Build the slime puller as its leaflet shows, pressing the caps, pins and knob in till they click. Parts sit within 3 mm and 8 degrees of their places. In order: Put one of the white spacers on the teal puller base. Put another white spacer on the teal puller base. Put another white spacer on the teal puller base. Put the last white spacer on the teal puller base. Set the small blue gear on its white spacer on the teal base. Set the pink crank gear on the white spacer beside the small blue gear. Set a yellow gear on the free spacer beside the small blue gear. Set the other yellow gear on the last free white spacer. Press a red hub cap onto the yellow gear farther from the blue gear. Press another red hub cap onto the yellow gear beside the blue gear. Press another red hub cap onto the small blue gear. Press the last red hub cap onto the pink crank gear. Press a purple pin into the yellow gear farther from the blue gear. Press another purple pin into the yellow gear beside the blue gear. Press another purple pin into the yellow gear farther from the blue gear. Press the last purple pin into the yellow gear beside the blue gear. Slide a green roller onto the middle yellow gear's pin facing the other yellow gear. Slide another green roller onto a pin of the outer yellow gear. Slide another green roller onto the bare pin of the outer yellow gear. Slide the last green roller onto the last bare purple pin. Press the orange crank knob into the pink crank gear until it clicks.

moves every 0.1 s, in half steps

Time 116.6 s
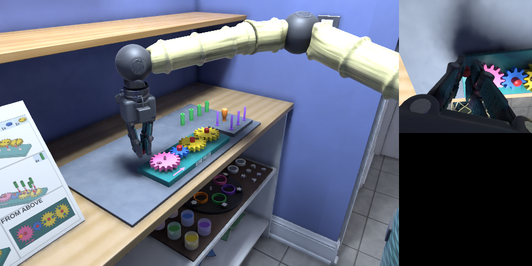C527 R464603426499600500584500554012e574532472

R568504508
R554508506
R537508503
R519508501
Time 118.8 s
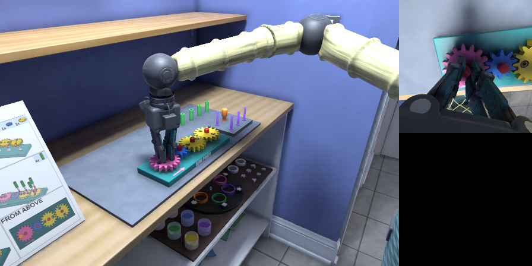C527 R477608428500600500584500554012e584535479

R500532500
R500534500
R499502502
hold
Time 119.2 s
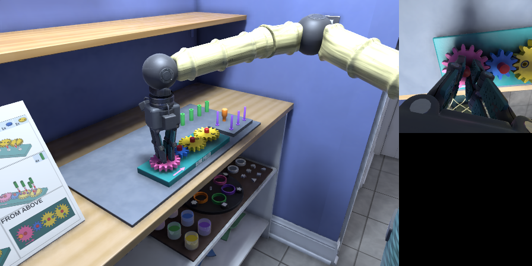C527 R477608428501600500584500554012e584535479

R500502500
hold
hold
hold
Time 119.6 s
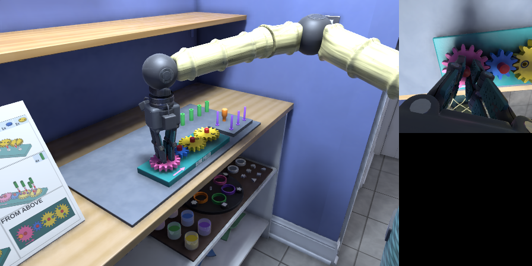C527 R477608428500600500584500554012e584534479

R500500500502500501519
hold
hold
R500496500
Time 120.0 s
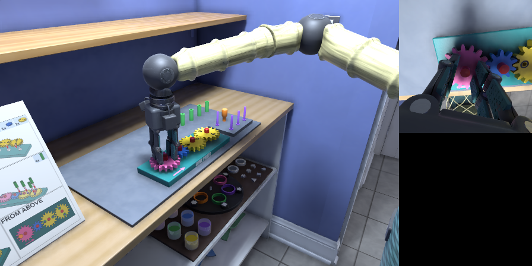C527 R477608428500600501584500554031e584534479

R501484498
R502470501
R509456516
R519448535
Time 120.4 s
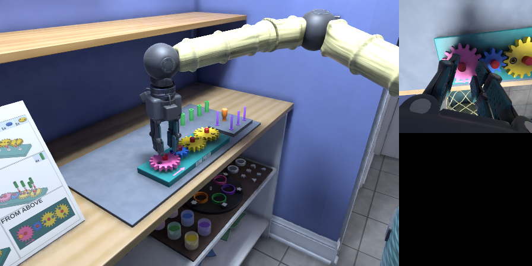C527 R478601430500600501584500554031e586531479

R532462559
R543480578
R547494588
R547500588e565516525
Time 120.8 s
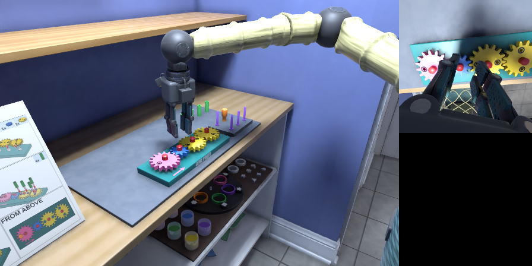C527 R488597448500600501584500554031e599530484

R545500587
R545500587
R547500588
R547500588
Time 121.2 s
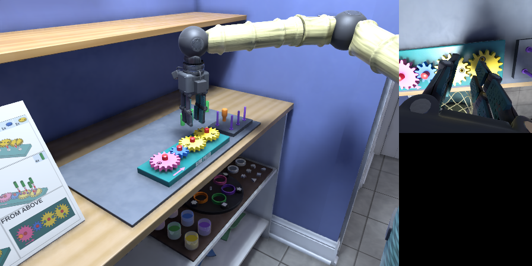C527 R498597467500600500584500554031e614533488

R547500588
R545500587e549514510
R545502587e548516508
R545502587e549512507
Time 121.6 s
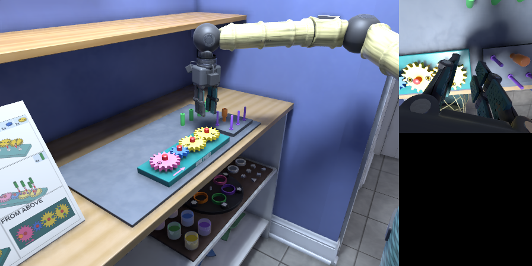C527 R508597487500600500584500554031e626535491

R542502580e540512506
R537504567e534508504
R526508550501498498500e523504501
R518506534e512502501
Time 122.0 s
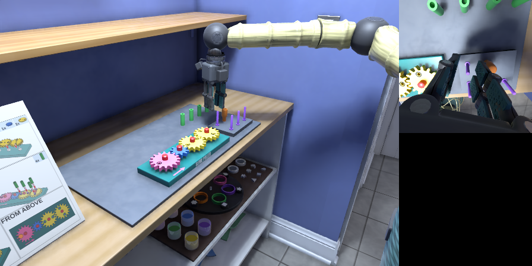C527 R514599500500600500584500554031e634537492

R509504516e509506501
R502500504
hold
hold
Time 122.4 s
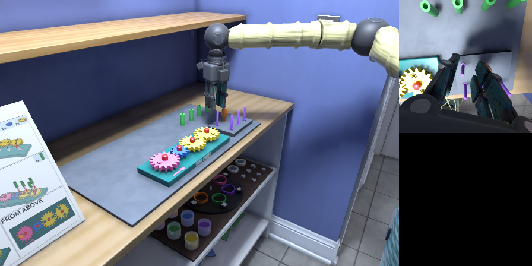C527 R516599502501600501584499554031e635538492

hold
hold
R499498497
R498498496
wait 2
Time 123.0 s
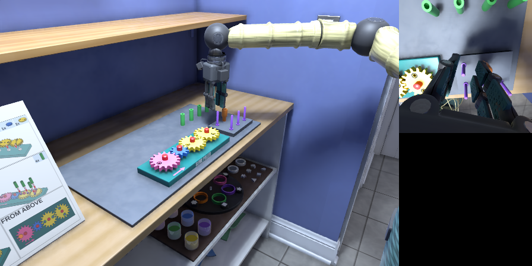C527 R515599502501600501584499554031e634538492

hold
R501514498500502500496
R501528498
R500532500
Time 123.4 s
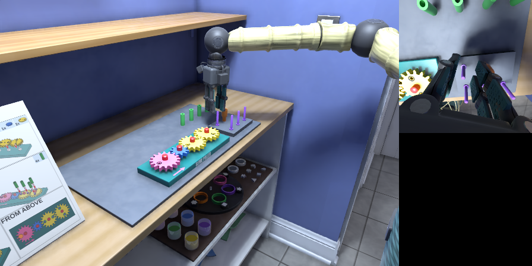C527 R516603502501600501584499554031e634539492

R498528499
R499522497
R501514498
R500506500
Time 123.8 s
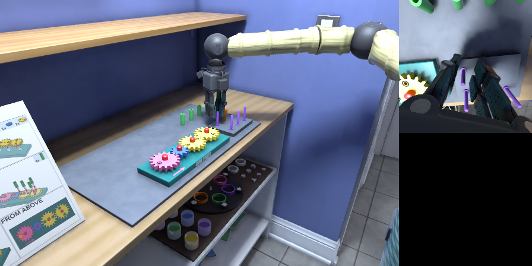C527 R516607502501600501584499554027e634540492

hold
hold
hold
R501500498500500500473
hold
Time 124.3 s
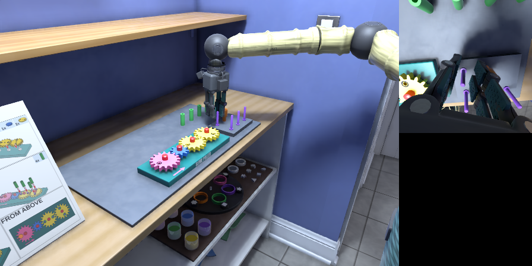C527 R516608502501600500584499554022e634541492

hold
R498498499
hold
hold
R500490500
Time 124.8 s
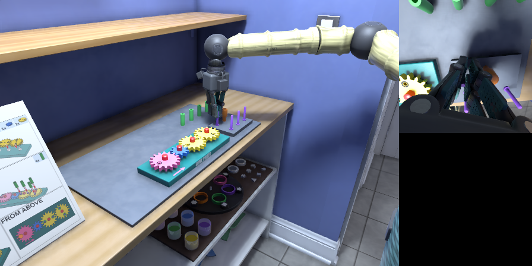C527 R516607502501600500584499554007e634541492

R500474500
R499470497
R499478497
R494476491500506500500
